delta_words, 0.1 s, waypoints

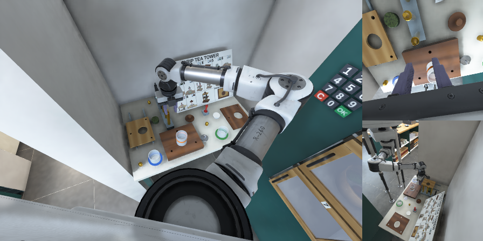R -51 526 443, 0 100 0, 94 0 33, 36. Base. Head 9 54. Camera 1448, 0 81 59, 100 0 0

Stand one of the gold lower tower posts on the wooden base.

R left 11 up 10 away 18 tipaway 0 B500500500 E497498
